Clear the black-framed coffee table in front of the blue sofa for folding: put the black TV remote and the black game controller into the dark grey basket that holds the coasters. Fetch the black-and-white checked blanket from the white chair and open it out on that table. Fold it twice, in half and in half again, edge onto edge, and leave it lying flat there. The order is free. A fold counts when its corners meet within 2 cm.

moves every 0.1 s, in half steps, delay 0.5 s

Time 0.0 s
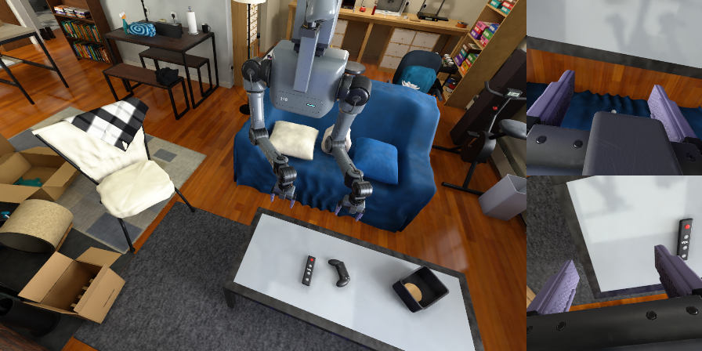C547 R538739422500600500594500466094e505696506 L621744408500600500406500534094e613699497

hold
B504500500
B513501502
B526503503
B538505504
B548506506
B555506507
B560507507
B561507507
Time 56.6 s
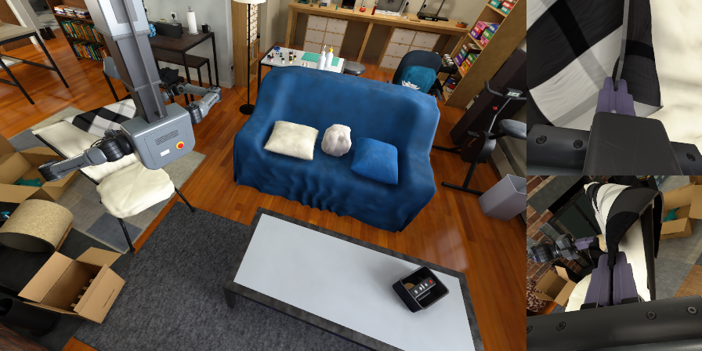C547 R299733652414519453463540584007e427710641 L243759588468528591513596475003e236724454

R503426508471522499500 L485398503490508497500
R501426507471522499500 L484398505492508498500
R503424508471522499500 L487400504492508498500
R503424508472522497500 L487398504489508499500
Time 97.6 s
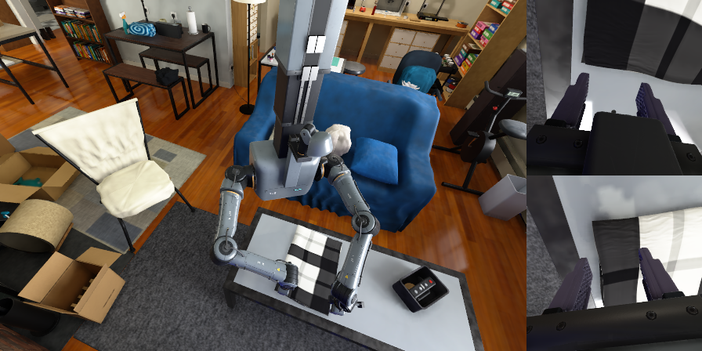C547 R540808339506598516534483592059e470712345 L600808318506598516534482592061e617702368

hold
hold
hold
hold
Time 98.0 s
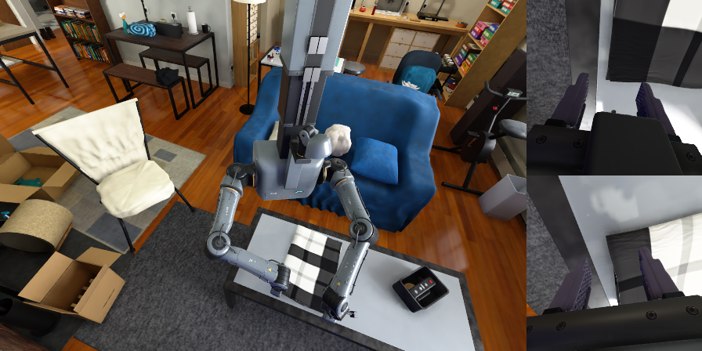C547 R535808338507598516540483590059e466711349 L592808312507598516541483590061e614702361

hold
R505512503 L505512503
R508526506 L512526506e511524501
R512540511500498500500 L520540510500498500500e514534503
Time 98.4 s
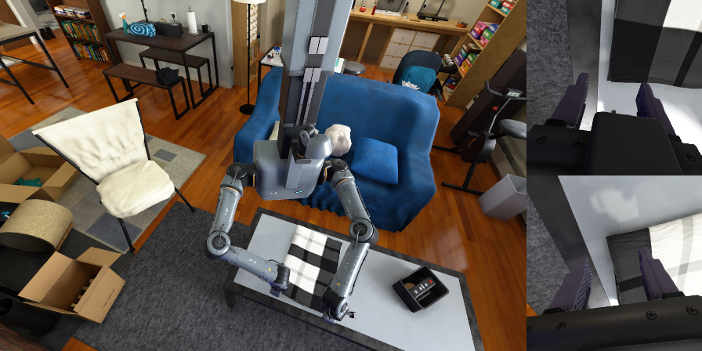C547 R535808338507598516540483590059e466712349 L593808312507598516541483590061e614702361

R514550512 L523550512e513536505
R511550510 L517550511e509540505
R507544508 L510544507e502540505
R503532504 L503532504e496528503
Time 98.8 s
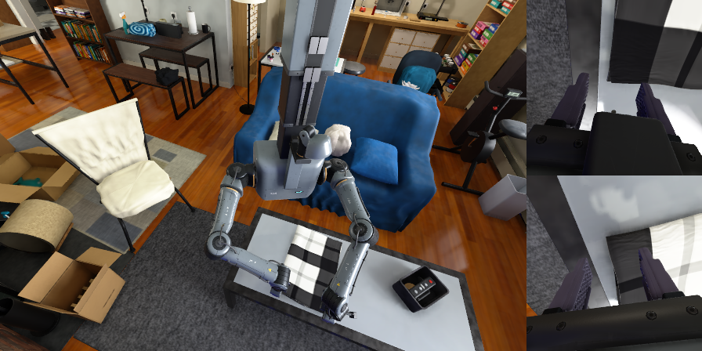C547 R536810339507598516540482590059e467713349 L594811313507598516541483590061e615704361

R500520504 L500520504e499516502
R503508511 L506508510
R510502521 L511502519
R512500524 L512502524
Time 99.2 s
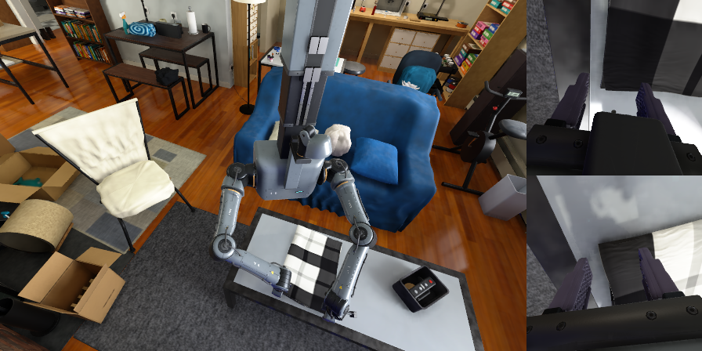C547 R538822341507598516540482590059e471719350 L598822315507598516540482590061e617713362

R510498523 L510498523
R508490520 L508490520
R506480514 L505480516500500500497
R506478514 L508476515
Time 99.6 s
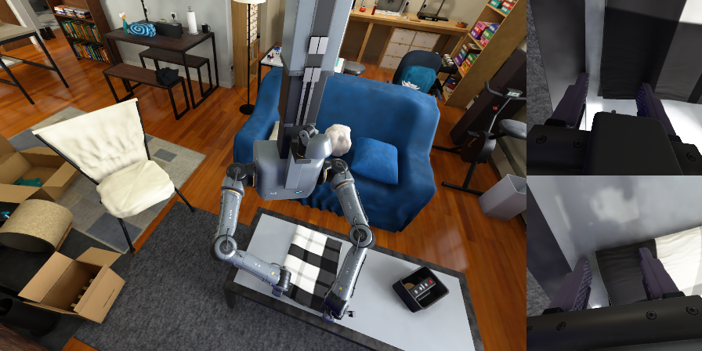C547 R539823343507599516540483590059e472721350 L599823317507599515540483590062e619714363

R509480518 L508480520
R509490518 L508492520
R506502514 L506502514
R503510508 L501510507
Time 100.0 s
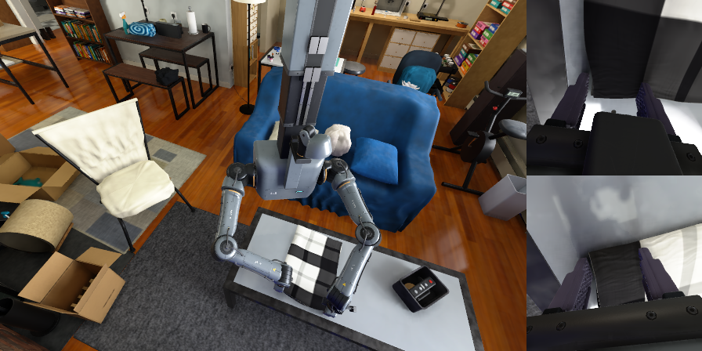C547 R541821348507599516540483590059e472721350 L601821322507599515540483590061e626711364

R501512503 L500512500
R500508500 L500508500
L500502500500500500503
hold
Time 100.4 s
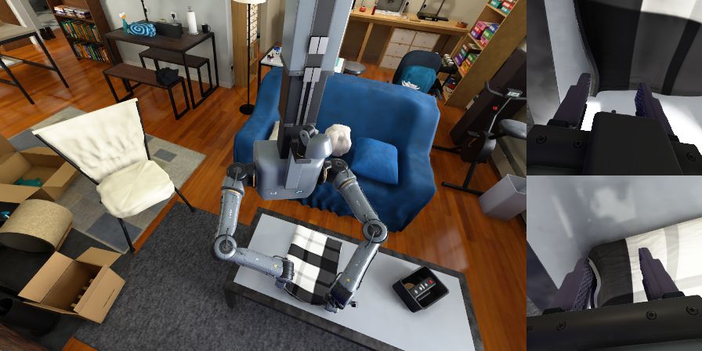C547 R543819351507598516540483590059e472720350 L602819325507599515540483590058e631709365

R500500500500500500460 L500500500500500500460
R500500500500500500460 L500500500500500500460
R500500500500500500460 L500500500500500500460
L502500501500500500460
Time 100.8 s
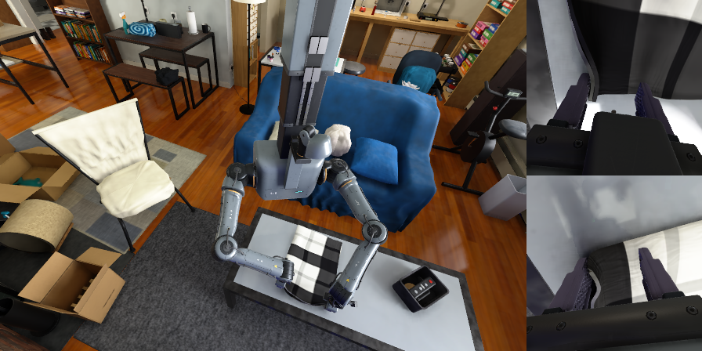C547 R543821352507598516540483590059e472721350 L602821326507599516540483590058e631710365

L502500501500500500460
R500500500500500500463 L500500500500500500460
L500500500501500498467
hold
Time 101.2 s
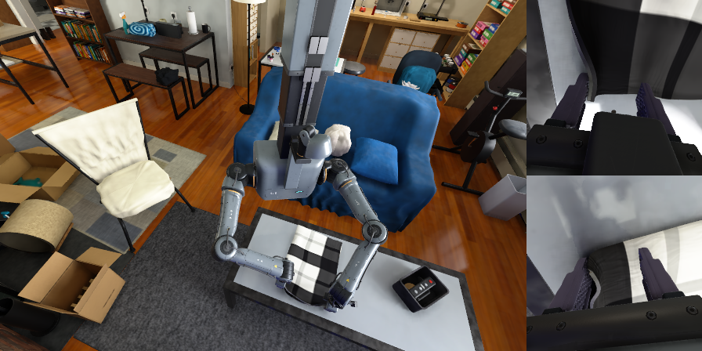C547 R543821352507598516540483590058e472721350 L602821325507599516540483590061e631710365

L500500500500500500500
hold
L500500500
hold
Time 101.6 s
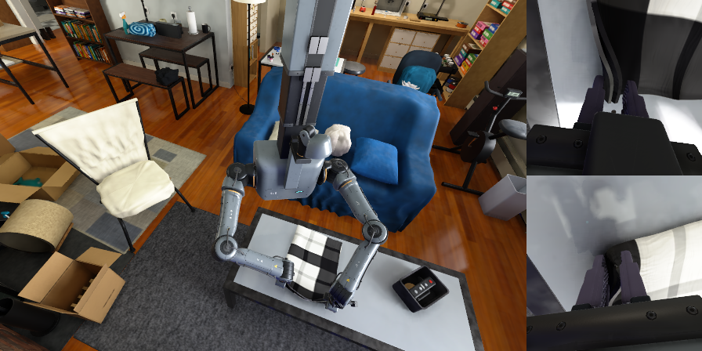C547 R543821352507598516540483590019e472721350 L602821326507598516540483590021e630710365

L500500500500500500497
R501494503499500502500 L501494503497500501500
R502486505496500503500 L502486505496500503500
R504474509492500503500 L505474507493500505500
R505462512487500504500 L505462512488500505500
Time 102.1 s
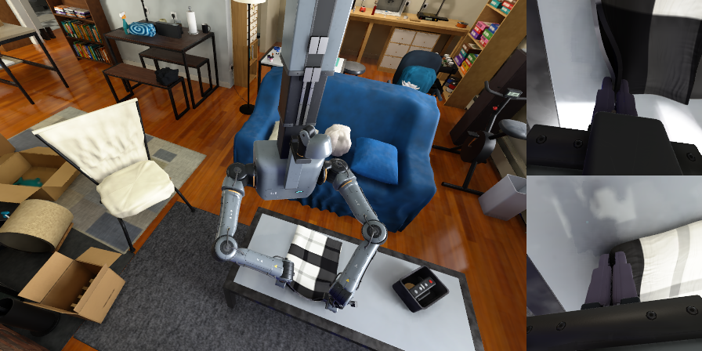C547 R543821352507598516540483590006e472721350 L602821326507598516540483590007e630710365

R508450515485500508500e521464490 L508448515484500505508
R509442518482500509500e533446488 L507440517482500509500
R511438517480500508500e542426488 L507438517481500511500
R509438518482500509500e551414492 L508440520482500509500e562462545
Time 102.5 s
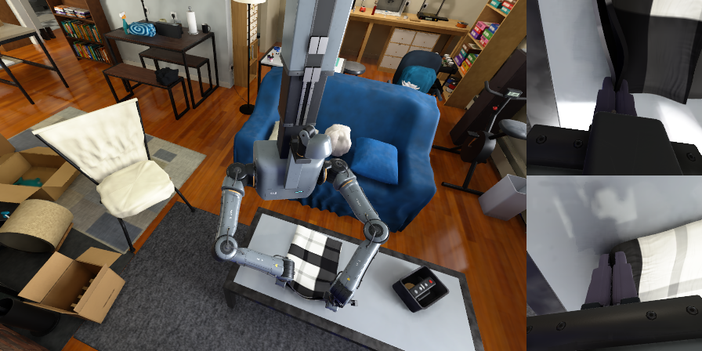C547 R543818352506599514540485590006e472720350 L602819326506599514540485590005e636708367

R505446516485500508500e554420496 L507446517483500507500e552466543
R505456512487500507500e546432503 L505456512486500506500
R503470508491500504500e531450505 L503470508491500504500
R502482505494500504500e521466504 L502482505496500503500
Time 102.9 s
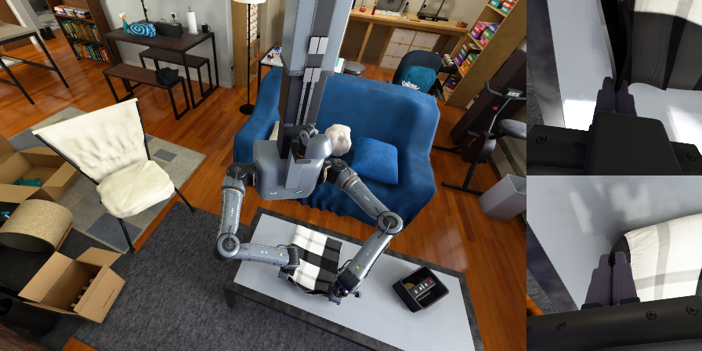C547 R545807356501600501540499592006e478708347 L604807330500600501540499592006e651699375

R501490503e514482503 L501490503
hold
hold
hold
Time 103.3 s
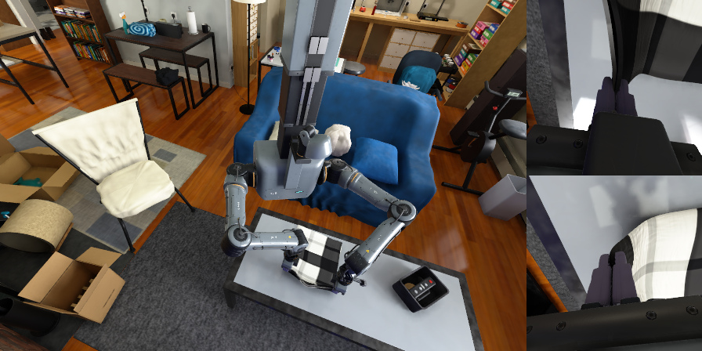C547 R546796359496599489540512591006e488693348 L605796333495599489540512591006e660694383

hold
hold
hold
B498501500
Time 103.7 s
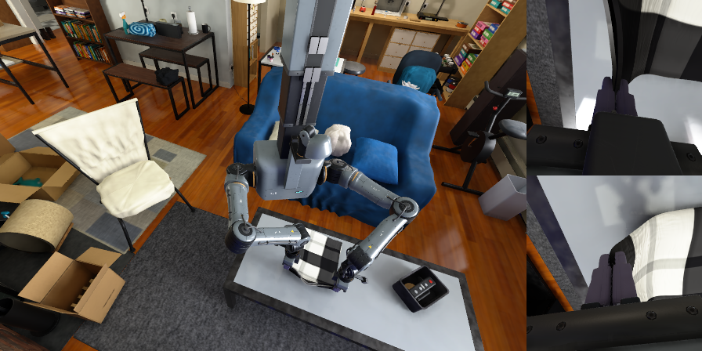C547 R547794359495599487540514591006e490691348 L606794334495599488540513591006e661693383

B490505500
B477511500
B465517500
L502504510497500501500 B456522501
L502502505497500501500 B450525501
L502500501 B447527500
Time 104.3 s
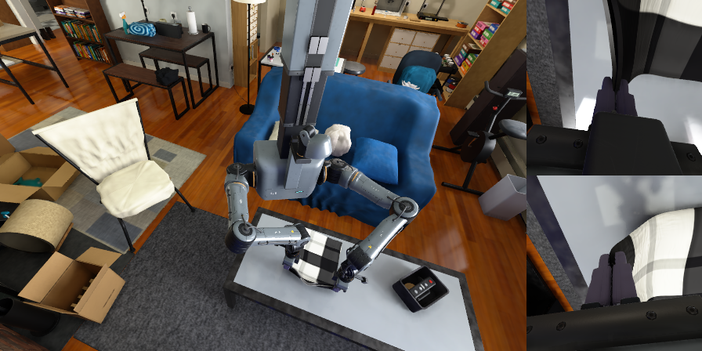C547 R547794361494599487540514591006e490691350 L606794336495599488540513591006e662693385

B447527500
B450525500
B456522501
B464518501
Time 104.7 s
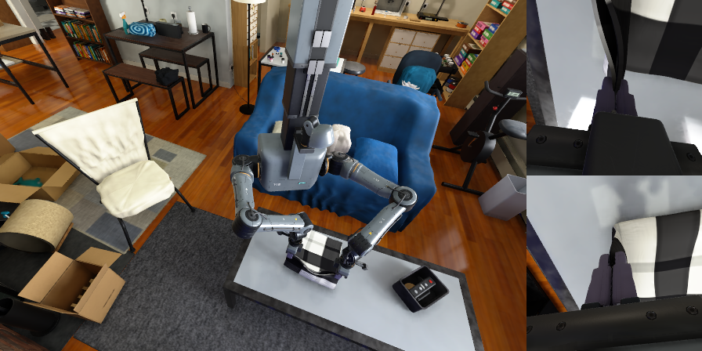C547 R554794380495599487540514591006e497691369 L613794355494599487540514591006e669693405

B475512500
B487506500
L496498494500500500500
hold
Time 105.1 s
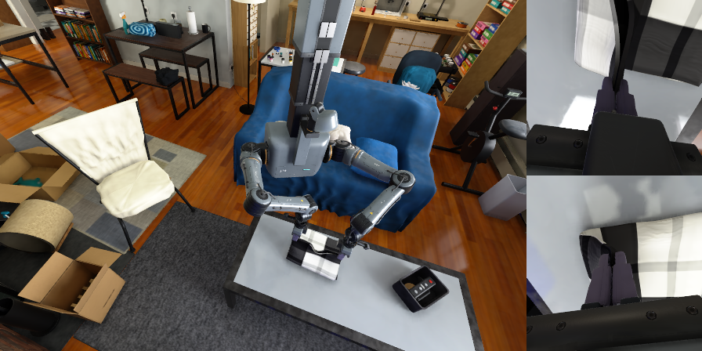C547 R564794407495599487539514591006e506691393 L623794381494599487540514591006e678693429

hold
hold
hold
hold
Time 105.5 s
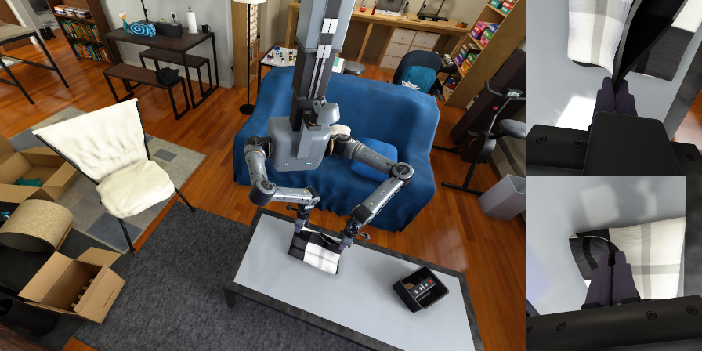C547 R566794412495599487539514591006e509691400 L625794387494599487540514591006e681693437

hold
hold
hold
hold
